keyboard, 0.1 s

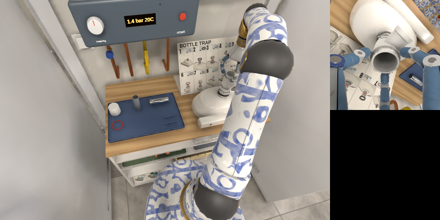R 318 478 579, 2 100 -2, -92 1 -38, 60, tips 0 -38 146, 33 20 147, -33 19 147. Base. Camera 714, 0 80 60, 100 0 0

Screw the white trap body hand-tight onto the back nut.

> s1 q11
